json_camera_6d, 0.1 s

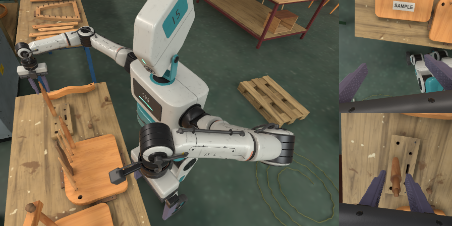R -718 -126 1185, -9 66 75, 92 -22 31, 44. L -50 227 588, -9 67 74, -62 -62 48, 128. Base. Camera 1111, 9 -67 -74
{"right": {"position": [-0.718, -0.126, 1.185], "rotation": [-0.373, -0.719, 0.587, 0.923, -0.223, 0.313], "gripper": 0.044}, "left": {"position": [-0.050, 0.227, 0.588], "rotation": [-0.780, 0.413, -0.470, -0.618, -0.622, 0.481], "gripper": 0.128}, "base": [0.000, 0.000, 0.000]}

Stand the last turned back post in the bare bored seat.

{"right": {"position": [-0.718, -0.123, 1.188], "rotation": [-0.374, -0.718, 0.587, 0.923, -0.224, 0.314], "gripper": 0.044}, "left": {"position": [-0.050, 0.228, 0.588], "rotation": [-0.780, 0.413, -0.470, -0.618, -0.622, 0.480], "gripper": 0.128}, "base": [0.000, 0.000, 0.000]}
